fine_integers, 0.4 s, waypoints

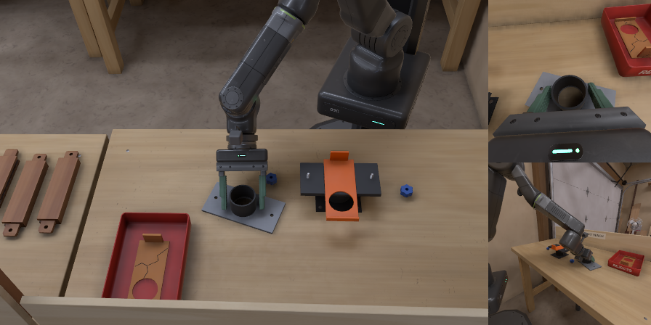R 654 -122 25, 70 31 -64, 41 -91 1, 72. Base. Camera 1215 213 972, -55 -31 -78, -43 90 -6
65398,-12241,2496,-26404,-5749,-12289,7207,0,0,0

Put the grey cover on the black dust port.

65394,-12263,2544,-26354,-5707,-12296,3207,-5,12,4
